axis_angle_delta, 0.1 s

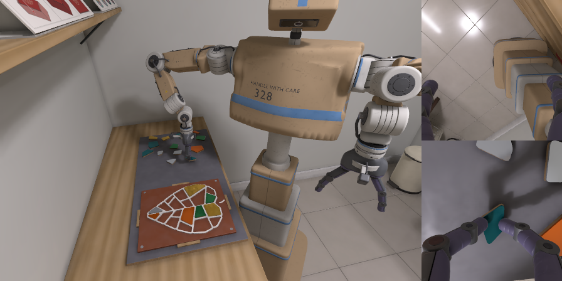R 121 -410 54, 0 0 -100, -87 -49 0, 12, tips 0 -13 146, 0 16 147. L 323 260 285, 0 0 -100, 0 -100 0, 126, tips 0 75 146, 0 -74 147. Base. Camera 868 157 753, -72 -42 -55, -49 87 -3

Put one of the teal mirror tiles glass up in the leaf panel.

right position: 3.1 2.9 0.6; rotation: 0.01 0.01 -1.00 7.0; gripper: 0.0; thumb: 0.0 1.1 -0.5; index: 0.0 -1.7 -0.7
left position: 0.1 0.0 0.0; rotation: -0.98 -0.17 0.05 0.1
base: 0.0 0.0 0.0
